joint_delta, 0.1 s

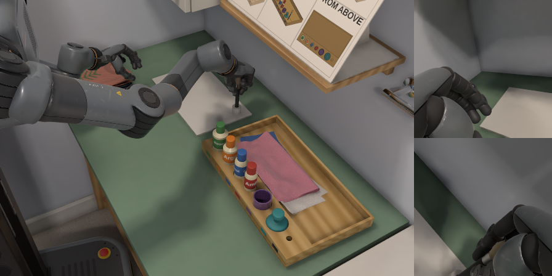R joints 56 2 -67 52 27 -44 43, 653 153 98, 4 3 -100, 87 49 5, 2, tips 17 37 123, 25 59 124, 6 53 124, -13 40 59. L joints -43 32 -27 130 -55 -60 121, 361 289 136, 54 -4 -84, -46 -85 -26, 30, tips 17 -23 124, 26 -70 125, 6 -71 124, -13 -40 67. Torso joints 743. Camera 261 -930 991, 19 70 -69, 96 -27 -1

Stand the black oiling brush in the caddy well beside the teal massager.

R509510488512511496510498t501509497i500495498m500497498r500501498 L500500500502501499498501t500501500i500500500m500499500r500500500 T499
